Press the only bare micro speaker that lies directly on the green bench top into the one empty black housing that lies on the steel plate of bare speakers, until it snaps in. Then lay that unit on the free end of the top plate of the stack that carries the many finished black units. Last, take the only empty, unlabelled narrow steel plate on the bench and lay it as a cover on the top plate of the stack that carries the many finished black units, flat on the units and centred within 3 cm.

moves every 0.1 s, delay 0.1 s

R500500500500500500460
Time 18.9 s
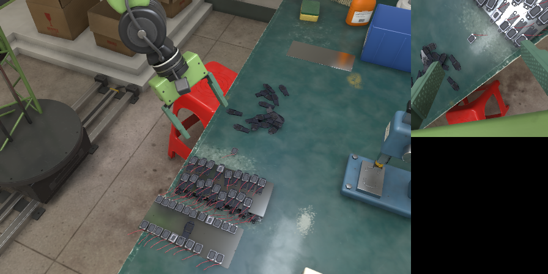C549 R495644390547587483424529441104e422486429

R503507499501504503460
R508517498502510507460
R511523497502513509460
R510523497502515510460
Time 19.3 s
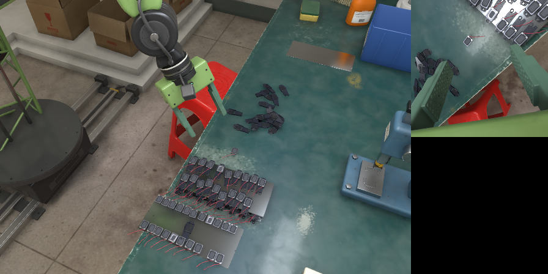C549 R498649389539590481417525450070e425489429

R510520496500516510469
R510518496498516509500
R510515495497516508500
R509513496496516507500
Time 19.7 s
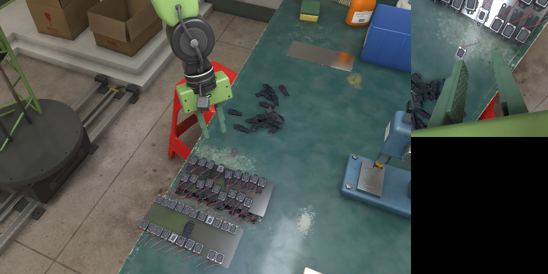C549 R502658387520594474405512472032e435499433

R509510497495516506500
R508507497494516506500
R508505497493516505500
R508505498493516505500
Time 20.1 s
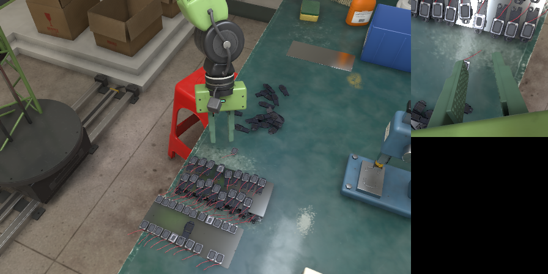C549 R506662386503593464400502496032e443508437

R508504498492515504500
R508505499491515503500
R508504500490515503500
R508504500489515503500
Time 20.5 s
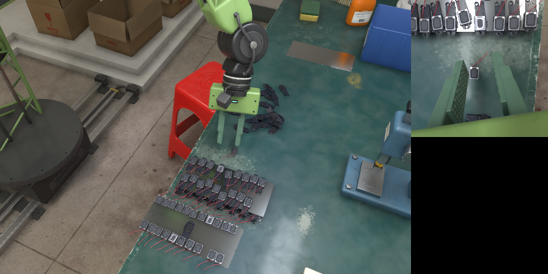C549 R509664385490589455401497517032e450517442

R508504501489514502500
R508504502489514501500
R506502502491510500500
hold
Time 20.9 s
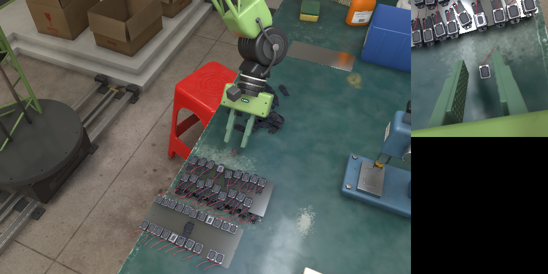C549 R513666386475579444409500541032e457527447

hold
hold
hold
hold
R498511500
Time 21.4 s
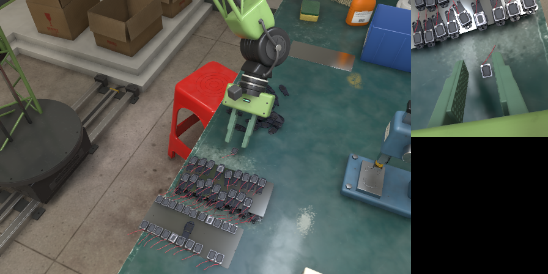C549 R513666386474578443409501542032e459529448

R497521500
R498520500
R499512500
R500506500
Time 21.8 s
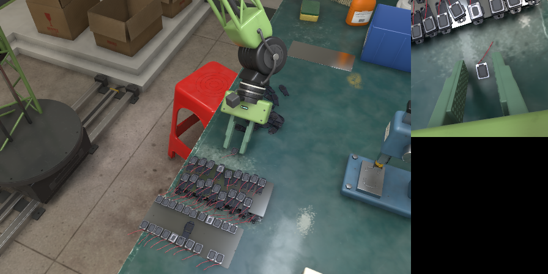C549 R512672386474578443409500542032e460533447

hold
hold
R501501500500500500476
hold
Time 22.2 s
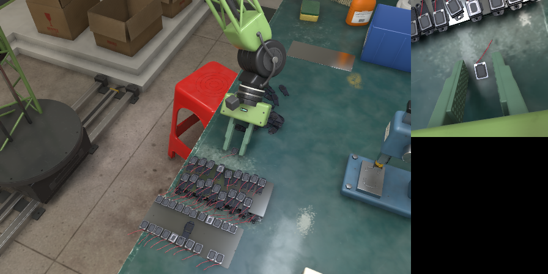C549 R512674386474578443409500542032e460535447

hold
hold
hold
hold
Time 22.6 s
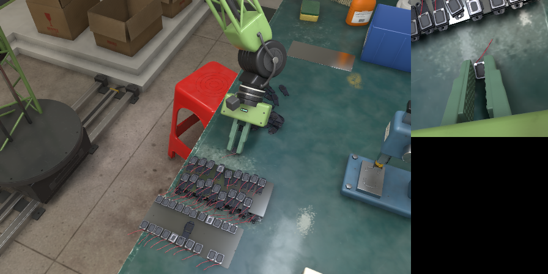C549 R512674386474578443409500542014e460535447

R499495499
R498488496
R494483489
R488482478
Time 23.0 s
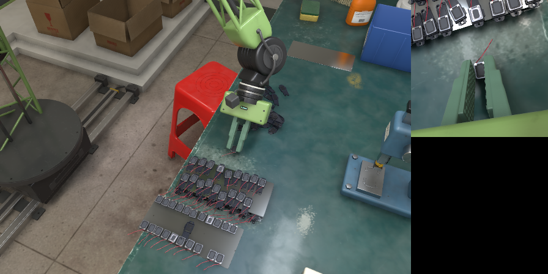C549 R511670384474578443409501542013e460533447

R482486468500499500500
R479494462
R478499458500499501500
R477501457
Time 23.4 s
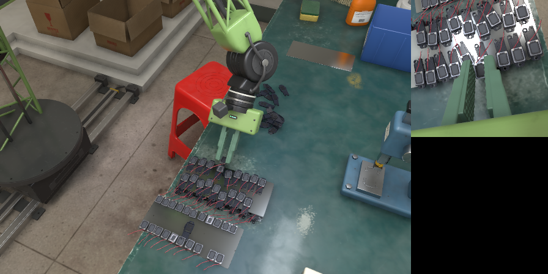C549 R503666370475578442409500541013e454527438

R477500457500499500500
R477500457500498499500
R478504460
R481509466
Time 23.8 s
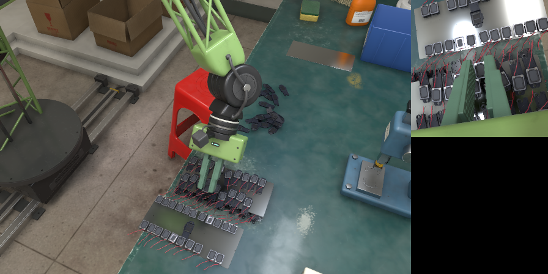C549 R493666351476578442408500539013e447526425

R488510477
R494505490
hold
R501499501
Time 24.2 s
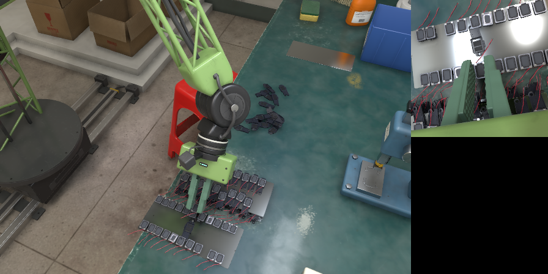C549 R488669342476578442408500539013e443529417

hold
hold
R495503488
R490505477
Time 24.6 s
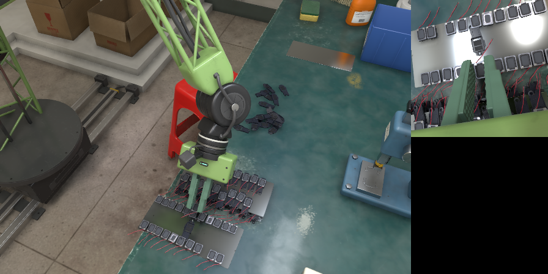C549 R488669342476578442408500539013e443529417

R491507478500499500500
R495506487
R498504494
hold
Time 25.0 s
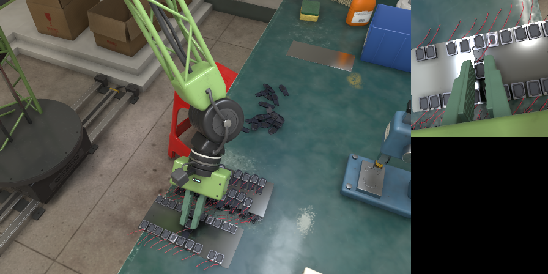C549 R485672334476578442407500538013e441532412

hold
hold
R499501500
hold
hold
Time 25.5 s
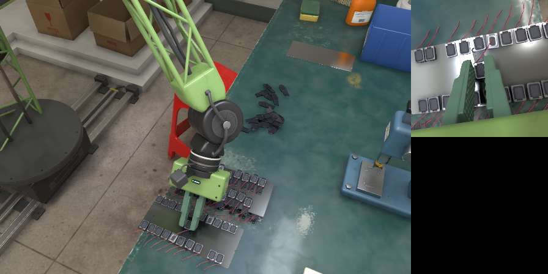C549 R485672334476578442407500538013e441532411

hold
R500501500
R500502500
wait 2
R500500500
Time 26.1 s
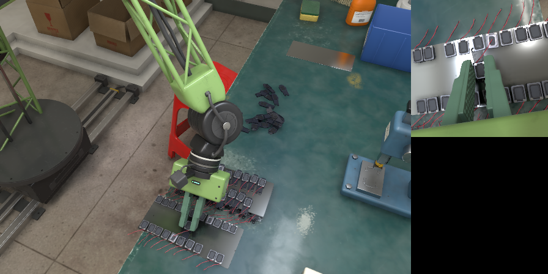C549 R485673334476578442407500538013e441532411

hold
R500500500500500500510
R500500500500500500505
hold
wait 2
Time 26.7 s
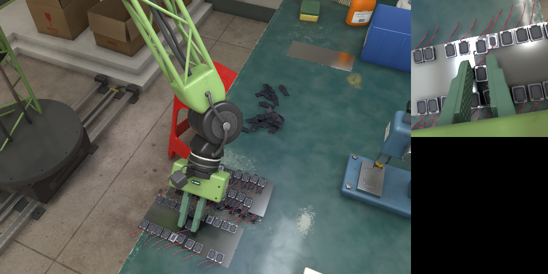C549 R485673334476578442407500538019e441532411

R500497500
R500495500
R500496500
hold
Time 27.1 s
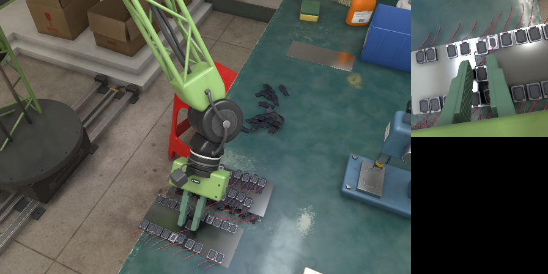C549 R485671334476578442407500538019e441531411

hold
R500501501506505498490
R500503502512508495500
R500503503514507493500
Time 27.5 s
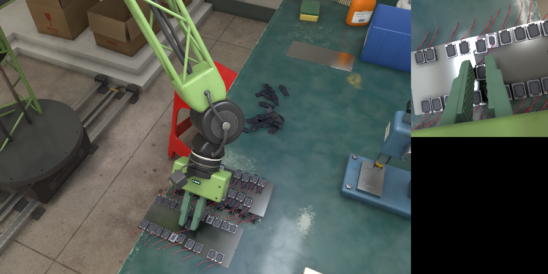C549 R485672334476582448409500542010e440531411

R501503504515505492500
R502503504516503492500
R502503503516501492500
R502502504516500491500
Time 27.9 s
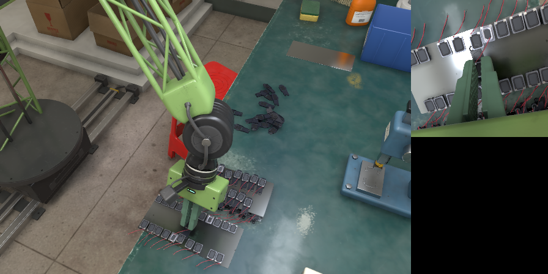C549 R485673336483594469412500548007e435529405

R502502504516500491500
R502502503516500491500
R503503503515500492500
R502502502509500495500
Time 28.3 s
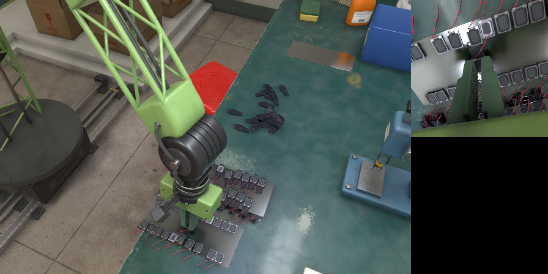C549 R486674337496600492412500548007e428529397

R501503501
R500504501
R499506500
R499507500
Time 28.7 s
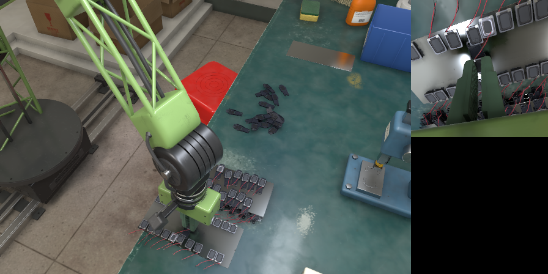C549 R487676338499600497412500548007e427531395

R499509500
R500511500501500500500
R499513500
R498514499
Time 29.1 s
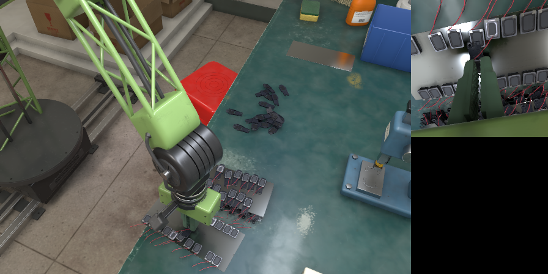C549 R487675338499600498412501548006e427531394

R498515500
hold
hold
R499507500
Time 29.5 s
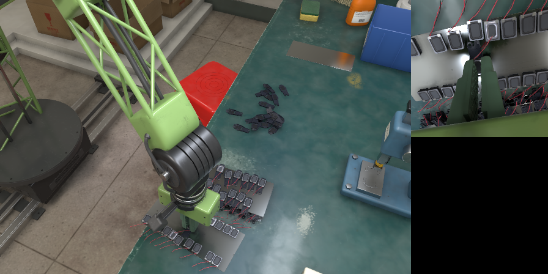C549 R487676338500600498412501548007e427531394

R499501500
R499497500
R499494500
hold
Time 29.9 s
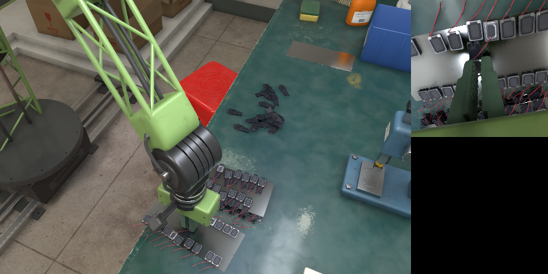C549 R486675338499600498412500548007e427531394

R500498500
hold
hold
R499499498493500504522
R498498496487500507500
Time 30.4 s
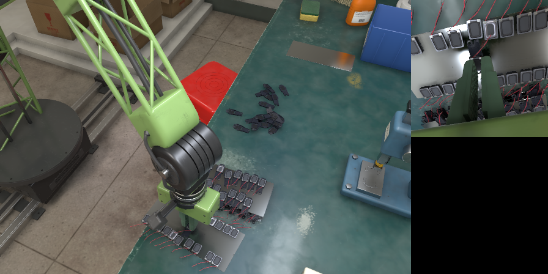C549 R486674338499600498412500548007e426530394

R498498497485500508500
R498498496485500508500
R499498496484500508500
R498498497484500509500
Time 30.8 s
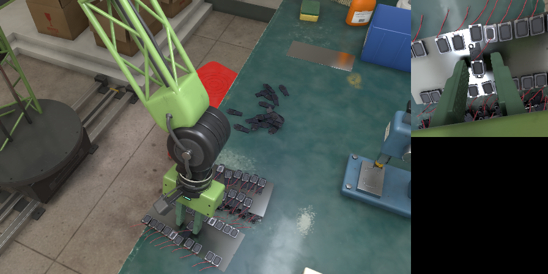C549 R485674336489598481412500548029e431529401

R498499497484500509500
R499499497484500508500
R499498497485500508500
R499499497486500508500
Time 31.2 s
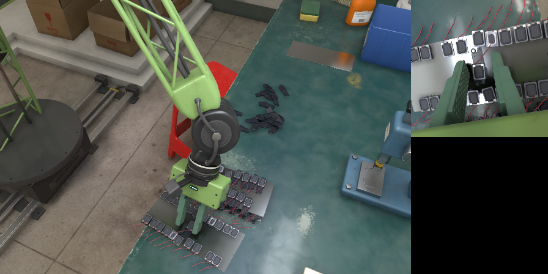C549 R485673335476587456412500548029e438531408

R500501499491500505500
R500502500496500502500
R499503499
R500504500
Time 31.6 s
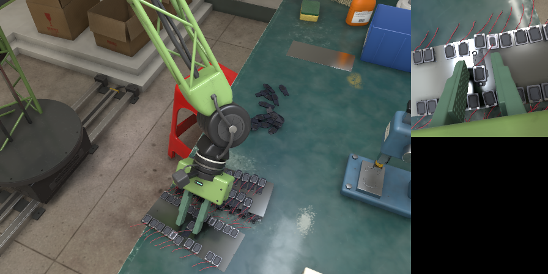C549 R484673334470578445412500548029e442535411

hold
hold
hold
R500501500500500500481
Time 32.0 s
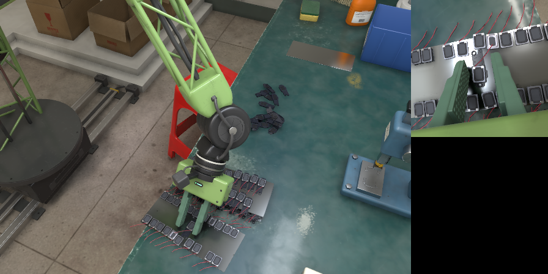C549 R484673334470578445412500548029e442536411

hold
hold
hold
hold
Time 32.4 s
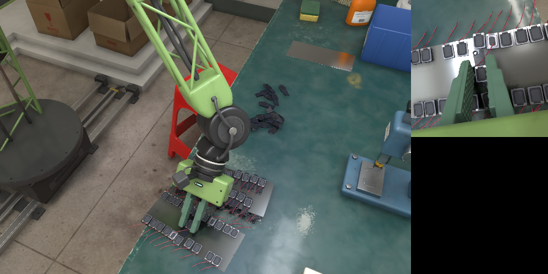C549 R484674334470578445412500548016e442536411

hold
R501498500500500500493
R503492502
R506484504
